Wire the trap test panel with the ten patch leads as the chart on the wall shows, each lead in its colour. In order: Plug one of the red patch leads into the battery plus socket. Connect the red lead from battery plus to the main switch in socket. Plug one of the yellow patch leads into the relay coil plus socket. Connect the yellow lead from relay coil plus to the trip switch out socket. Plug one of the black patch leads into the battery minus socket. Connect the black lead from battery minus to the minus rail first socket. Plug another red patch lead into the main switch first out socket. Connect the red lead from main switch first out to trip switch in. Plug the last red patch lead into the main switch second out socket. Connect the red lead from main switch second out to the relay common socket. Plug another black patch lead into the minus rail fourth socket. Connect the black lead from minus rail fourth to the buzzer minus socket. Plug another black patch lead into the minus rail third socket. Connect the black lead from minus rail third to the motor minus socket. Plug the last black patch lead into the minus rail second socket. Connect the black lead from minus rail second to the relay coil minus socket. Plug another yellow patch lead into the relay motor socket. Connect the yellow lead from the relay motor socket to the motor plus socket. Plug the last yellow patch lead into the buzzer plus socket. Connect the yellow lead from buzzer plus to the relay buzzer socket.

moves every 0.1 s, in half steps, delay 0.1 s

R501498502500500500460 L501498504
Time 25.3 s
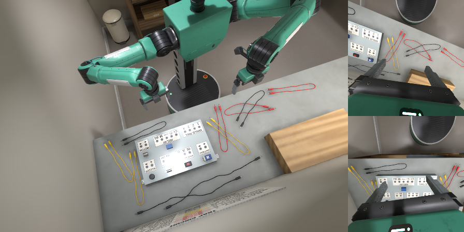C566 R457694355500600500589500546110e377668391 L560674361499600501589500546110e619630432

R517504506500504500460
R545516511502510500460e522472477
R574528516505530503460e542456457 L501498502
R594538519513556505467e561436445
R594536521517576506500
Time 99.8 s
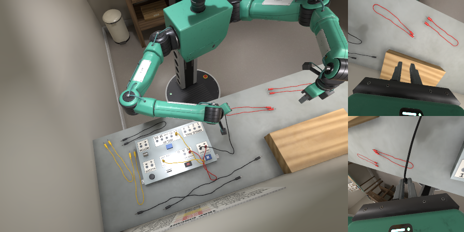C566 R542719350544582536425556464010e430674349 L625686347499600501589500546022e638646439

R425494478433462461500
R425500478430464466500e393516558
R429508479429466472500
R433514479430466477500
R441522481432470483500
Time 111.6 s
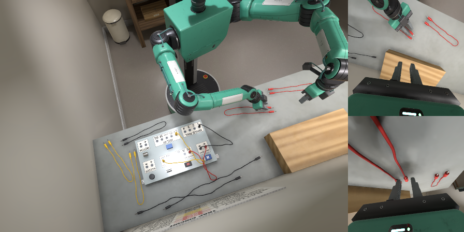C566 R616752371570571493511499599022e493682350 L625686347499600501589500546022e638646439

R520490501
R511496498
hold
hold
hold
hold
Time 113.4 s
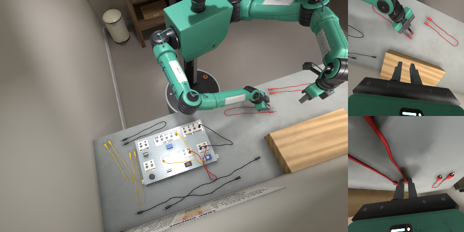C566 R620755371571570492511500599011e497685352 L625686347499600501589500546022e638646439

hold
hold
hold
R490472498
R483442494
R474408489502502500500
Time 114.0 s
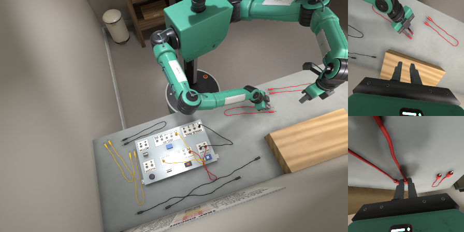C566 R619752371571570492511500599011e496684352 L626686347499600501589500546022e638646439

R466392488506506501500
R458388479519522498500e450432492
R448398475534540496500
R432416465547552495500
R420434458551560492500
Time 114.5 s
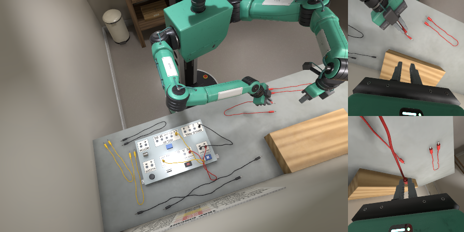C566 R608725365570571490532482593011e484667349 L625686347499600501589500546022e638646439

R407456451554564491500
R398474446556566491500
R393490443556564491500e388524493
R389496442554564489500e386526501
R389500442552564488500e383526508
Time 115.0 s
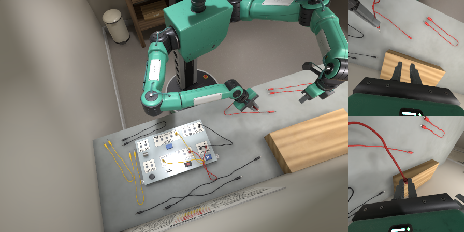C566 R582717351568571485570442542011e456669346 L625686347499600501589500546022e638646439

R387500441553564486500
R389498442553564486500
R389500442553564486500
R389498442551564484500e396520536
R391498442551564484500e406512541
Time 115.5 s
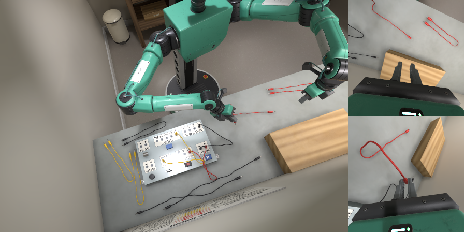C566 R552717335567571479563430466011e426677351 L625686347499600501589500546022e638646439

R391498442551564484500
R391498440552564482500
R389498440550564479500
R391498442548564479500e432506549
R394500443548562479500
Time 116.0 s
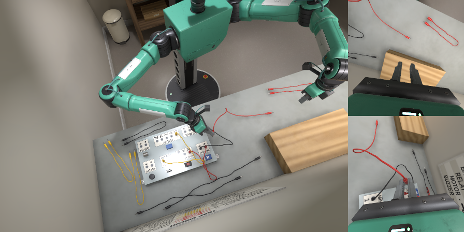C566 R522717319566571473515453413011e401681364 L625686347499600501589500546022e638646439

R402502447548560479500
R412510454544556482500
R427514462537550482500
R440524469528538486500
R448530475519526490500
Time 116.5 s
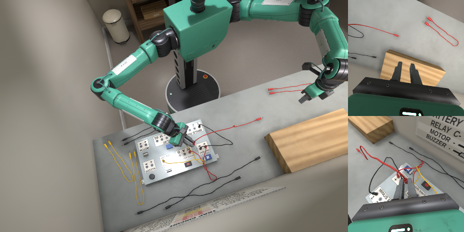C566 R499720306564570469462493408011e388682375 L625686347499600501589500546022e638646439

R458540479509514496500
R467546484
R476550488500500500500
R485546494
R490536498
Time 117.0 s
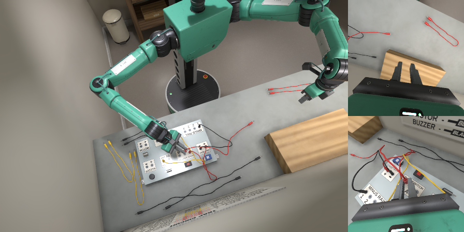C566 R489732301563571468454500411011e384685379 L625686347499600501589500546022e638646439

R494524501
R498512501
R500502502
hold
hold
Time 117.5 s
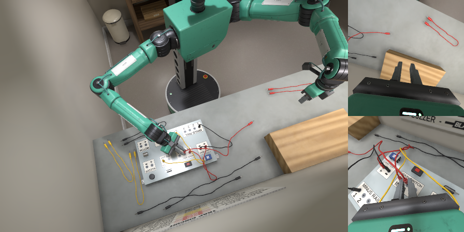C566 R488737300563571468454500411011e384686379 L625686347499600501589500546022e638646439

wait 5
R503496503
hold
R503496503
hold
hold
R499508504
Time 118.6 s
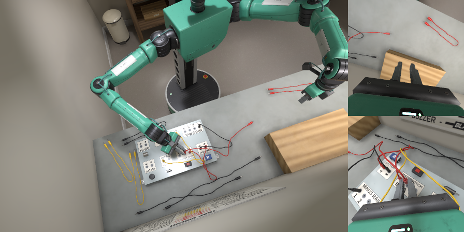C566 R488737300563571468454500411011e384686379 L625686347499600501589500546022e638646439

R497518503500500502500
R497522503
R500520502
R501518502
R501516502
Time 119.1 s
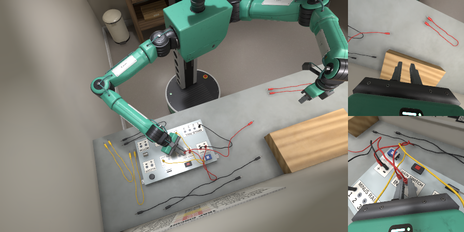C566 R488742301562571468454500411011e384687379 L625686347499600501589500546022e638646439

R501518502e506496491
R501520502502500500500e511498488
R501518502
R501522502
hold
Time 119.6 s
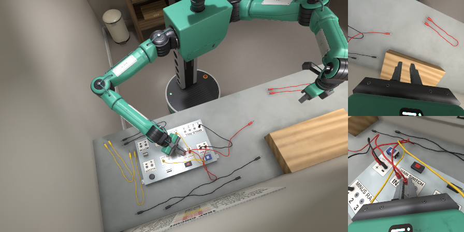C566 R488744301563570467454500411011e385686378 L625686347499600501589500546022e638646439

hold
hold
R501504502
R501496502
R501494502
hold
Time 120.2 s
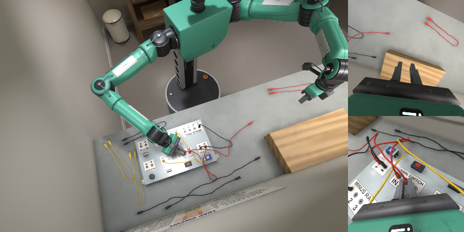C566 R488745301563571468454500411011e385686378 L625686347499600501589500546022e638646439

hold
R501494502498500500510
R501494502498500500507
hold
hold
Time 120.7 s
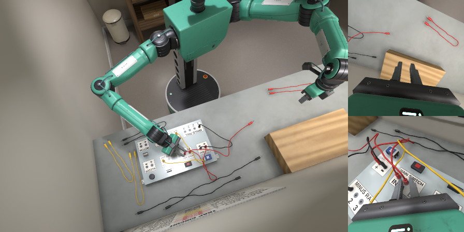C566 R488745300562571468454500411018e385686378 L625686347499600501589500546022e638646439

R497494505
R489486510
R480474514
R473462516
R471452518
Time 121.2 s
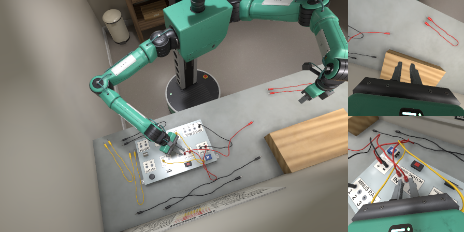C566 R485741302562571467454500411018e383686381 L625686347499600501589500546022e638646439

R475450519
R483438519504502499500
R495418519509504498500
R525416525524514494504
R566438535547526487500
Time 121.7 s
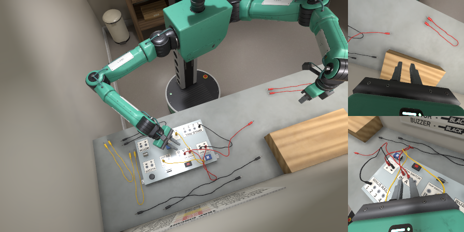C566 R480724306563572469451505413018e378684387 L625686347499600501589500546022e638646439

R601464541562536484500
R615482543565540487500e565488427 Le497502497
R619492546566540490500e571486427
R620494548566542491500e580488427
R622498548567542496500e587486429
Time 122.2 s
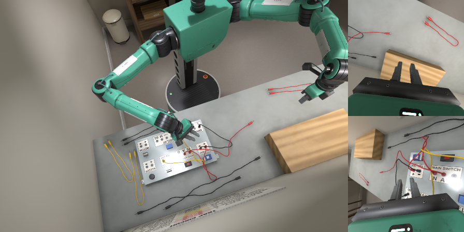C566 R508718317564576489430552451022e391681372 L625686347499600501589500546022e638646439

R620498548566542498500
R620498548565542502500
R620496548566542506500
R620496548566542508500
R620496548565542512500
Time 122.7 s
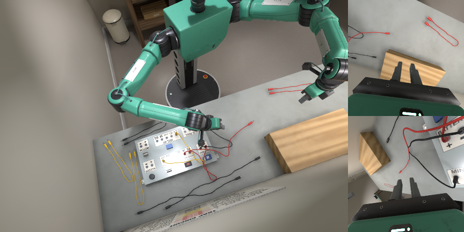C566 R540718329564576511423561518022e415678355 L625686347499600501589500546022e638646439

R620498548564542516500e619488461
R619500545564542518500e619488469
R613506544563540520500e619492478
R601518541558538523500e613506484
R590534536549532520500e603518490
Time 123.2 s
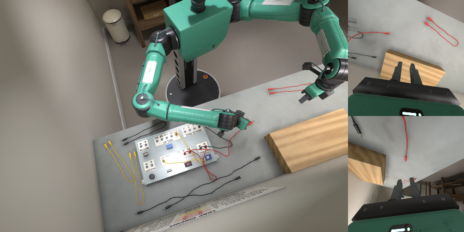C566 R571719340560573533434522572022e445674346 L625686347499600501589500546022e638646439

R573556528532520512500
R554570522517510506500
R534574512
R519566507500502500500
R511550505
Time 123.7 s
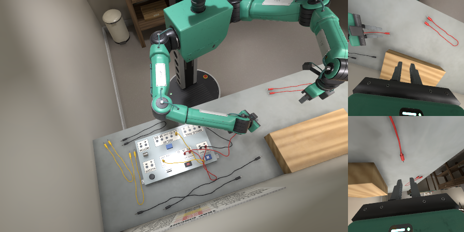C566 R587736346558571540444499583022e465682345 L625686347499600501589500546022e638646439

R507530506
R501512504
hold
hold
hold
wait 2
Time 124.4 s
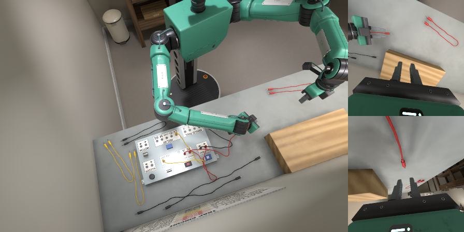C566 R588742346558571540444500583022e467686345 L625686347499600501589500546022e638646439

hold
hold
hold
R498498501
R496498499
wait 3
R499520504
R498542501
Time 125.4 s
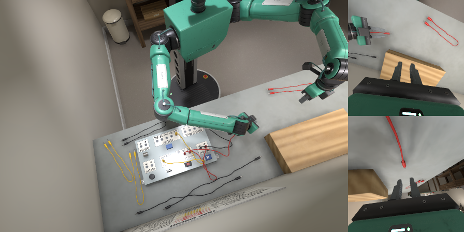C566 R588741346558571540444500583022e467686345 L625686347499600501589500546022e638646439

R498552501
R498546500498502500500
R498536501
R498524501
R500516502
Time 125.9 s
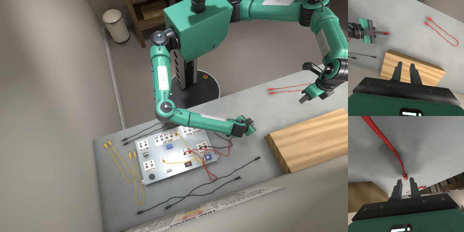C566 R588753346559571539444500583022e467692345 L625686347499600501589500546022e638646439

R500512502
hold
hold
R500500502500500500478
hold
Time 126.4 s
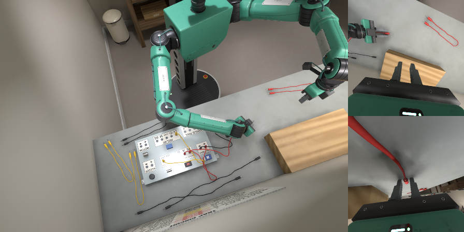C566 R588756346559571539444500583021e467694345 L625686347499600501589500546022e638646439

hold
hold
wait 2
R494472501
R486442499
R477408494
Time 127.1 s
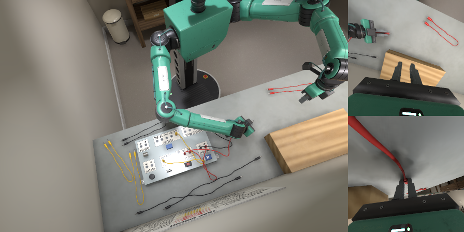C566 R587756346559571539444500583010e467693345 L625686347499600501589500546022e638646439

R471392493496498501500
R458390486481494502500
R448400479465492502500
R428418468454488503500
R411434462449486506500
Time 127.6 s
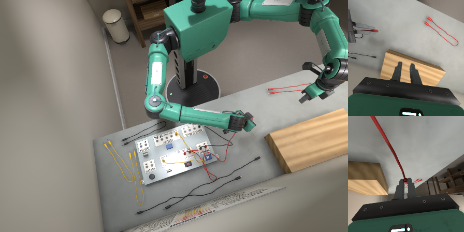C566 R578728342557576531442511581010e456675345 L625686347499600501589500546022e638646439

R394460453448484510500
R383480449447484514500
R375494447447482516500
R371498446448482518500e410480530
R371500446450482521500e416484533
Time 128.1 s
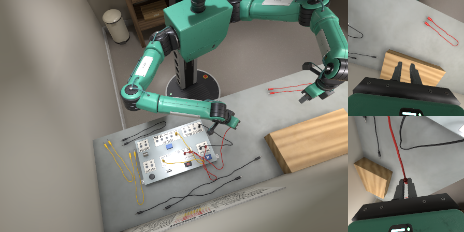C566 R550719329548588498429540558010e433662351 L625686347499600501589500546022e638646439

R374500444451482523500e420494534
R371500446452482527500e421502536
R371500446454482530500e427506538
R371498446455482532500e428512540
R369498445457482535500e432518541
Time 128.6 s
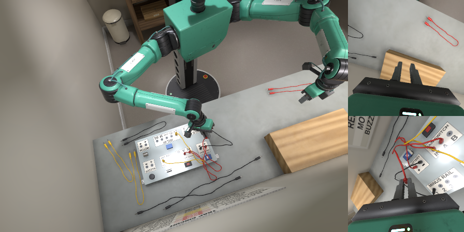C566 R516719314532588465413541526010e410660361 L625686347499600501589500546022e638646439

R371498446458484537500e439520541
R377498449460486538500
R393506457466488537500
R408514463471490534500
R429522470477492527500
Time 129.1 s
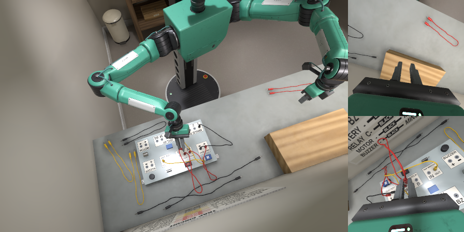C566 R486718302514579440402519502010e392667373 L625686347499600501589500546022e638646439

R444530478485496519500
R456540485491498510500
R464546489
R475548492
R484546496
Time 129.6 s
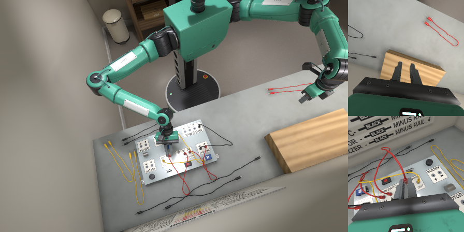C566 R468728295503571429400500495010e386674378 L625686347499600501589500546022e638646439

R492538500
R496524501
R498510501
hold
hold
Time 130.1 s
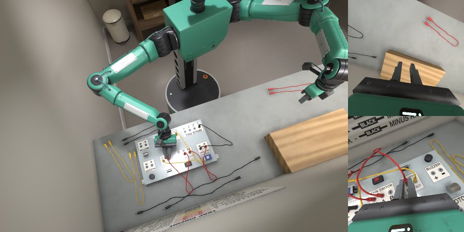C566 R465737294503571429400500496010e385676378 L625686347499600501589500546022e638646439

hold
hold
hold
hold
hold
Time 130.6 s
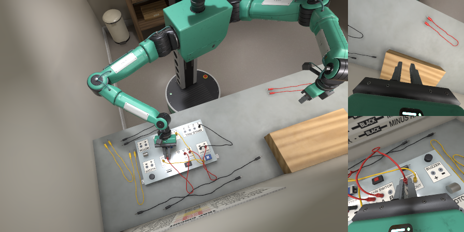C566 R465737294503571429400500496010e385676378 L625686347499600501589500546022e638646439

hold
R503496503
hold
hold
hold
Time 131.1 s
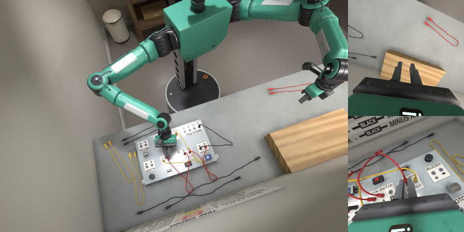C566 R466737294503571429400500496010e386676378 L625686347499600501589500546022e638646439

hold
hold
hold
hold
hold
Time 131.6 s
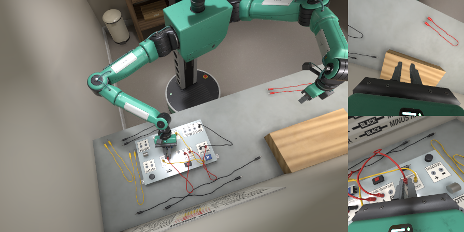C566 R466737294503571429400500496010e386676378 L625686347499600501589500546022e638646439

hold
hold
R500506502
R498514501
R500518502
R501518502
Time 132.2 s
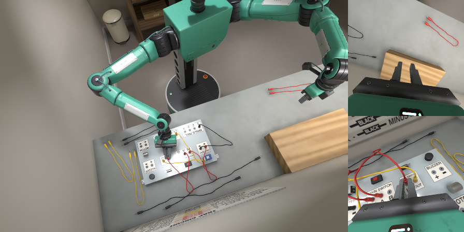C566 R465740294503571429400500496010e386676378 L625686347499600501589500546022e638646439

R501518502
R500518502
R500520502
R500518502
R500522502
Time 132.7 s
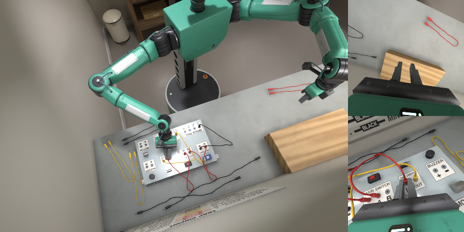C566 R465743293503570428400500496010e386677377 L625686347499600501589500546022e638646439

R500524502
hold
R500516502
hold
hold
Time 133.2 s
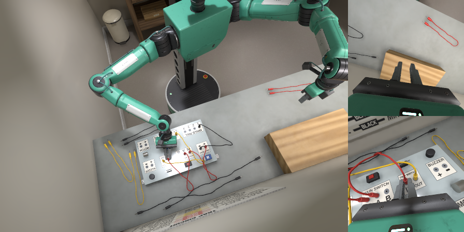C566 R465745294503569428400500496010e387678376 L625686347499600501589500546022e638646439

R500506502
R500496502
hold
R501494502
hold
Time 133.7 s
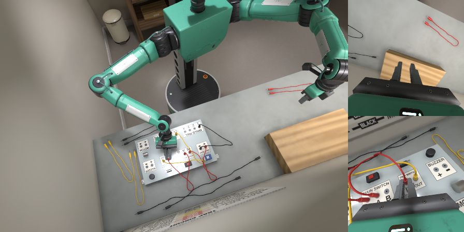C566 R465745293503571429400500495010e386678377 L625686347499600501589500546022e638646439

hold
hold
R501494502500500500510
R501494502500500500508
hold
hold
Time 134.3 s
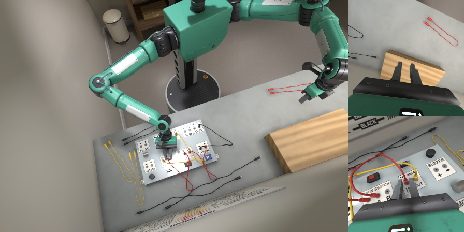C566 R466744293503571429400500496018e387678376 L625686347499600501589500546022e638646439

R498496508
R499488514
R499474522
R499464531
R500458535
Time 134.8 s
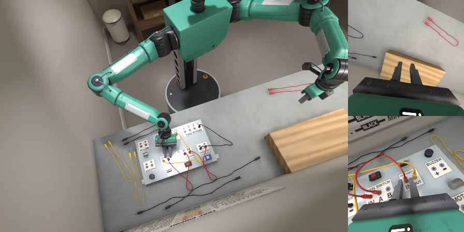C566 R465741296503571429400500496018e385678378 L625686347499600501589500546022e638646439

R500454535
R503444532
R505426528
R525412523500500502504
R554412515
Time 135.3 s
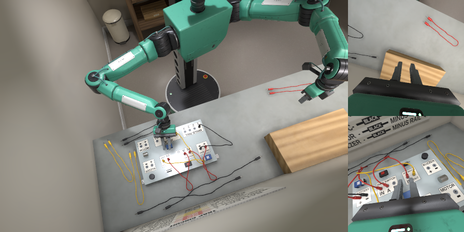C566 R466725304503571429400500496018e381678383 L625686347499600501589500546022e638646439

R584418508e558448440
R606426505500500500500e579436429
R615436508e596434427
R619442509e603434433
R621442509
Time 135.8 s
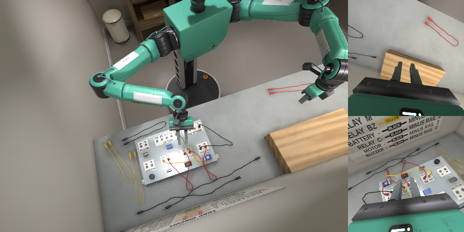C566 R491706306503571429400500496022e397665369 L625686347499600501589500546022e638646439

R623442510
R617446510
R607450508e605454468
R587458507e587462480
R562466507e563474489
